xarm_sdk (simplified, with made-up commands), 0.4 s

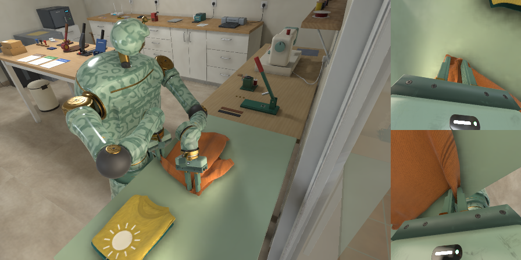R 311 -82 818, 0 2 -100, -40 -92 -2, 8. L 530 -162 823, 26 -33 -91, -97 -10 -24, 26. Base. Camera 836 -614 1492, -43 68 -59, 86 51 -4
right.set_servo_cartesian([310.8, -82.4, 817.7, -179.1, 0.2, -23.6])
right.set_gripper_position(60)
left.set_servo_cartesian([530.1, -162.3, 822.8, -165.3, -20.0, -89.2])
left.set_gripper_position(204)
base.move(0.0, 0.0, 0.0)

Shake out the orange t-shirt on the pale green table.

right.set_servo_cartesian([310.6, -82.4, 817.5, -179.1, 0.3, -23.6])
right.set_gripper_position(63)
left.set_servo_cartesian([533.2, -155.4, 840.7, -167.1, -19.3, -87.1])
left.set_gripper_position(345)
